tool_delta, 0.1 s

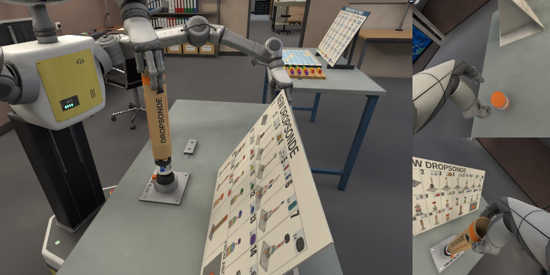R -136 200 619, 0 100 -1, 35 -1 -93, 50, tips 13 16 134, 26 82 135, 7 82 135, -11 47 60. L 303 432 995, 1 100 0, -36 0 93, 62, tips 12 -12 133, 26 -90 135, 7 -90 136, -11 -43 71. Base. Camera 566, -1 52 86, 100 1 0

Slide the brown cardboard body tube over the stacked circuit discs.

R500499505500500500485t498523496i499488498m499490498r500500500 L500500500500500500501t500500500i500500500m500499500r500500500
